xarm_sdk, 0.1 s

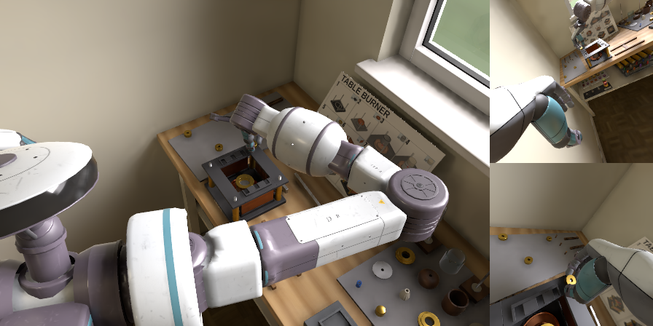R 608 -454 135, 1 2 -100, 88 -48 0, 17, tips 21 40 153, 34 78 154, 8 76 154. L 500 178 256, 1 0 -100, -50 86 -1, 58, tips 21 -19 153, 30 -97 154, 6 -97 155. Base. Camera -311 -256 1100, 65 -12 -75, -19 -98 0
right.set_servo_cartesian([607.9, -454.4, 134.6, -179.9, -1.0, 61.4])
right.set_gripper_position(120)
right.move_thumb(20.5, 39.8, 152.7)
right.move_index(33.8, 78.2, 154.0)
right.move_middle(8.2, 75.9, 153.7)
left.set_servo_cartesian([499.6, 177.6, 255.8, -179.5, 0.4, -149.8])
left.set_gripper_position(413)
left.move_thumb(21.5, -19.0, 153.3)
left.move_index(29.8, -97.4, 154.4)
left.move_middle(6.0, -97.2, 154.6)
base.move(0.0, 0.0, 0.0)

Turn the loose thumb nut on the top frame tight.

right.set_servo_cartesian([610.4, -454.2, 134.5, -179.7, -0.3, 33.5])
right.set_gripper_position(21)
right.move_thumb(21.5, 41.7, 152.3)
right.move_index(33.8, 77.6, 153.4)
right.move_middle(8.2, 75.8, 153.2)
left.set_servo_cartesian([500.4, 177.7, 255.2, -179.5, 0.3, -149.8])
left.set_gripper_position(412)
left.move_thumb(21.6, -19.0, 153.3)
left.move_index(30.3, -97.7, 154.8)
left.move_middle(6.0, -96.9, 154.1)
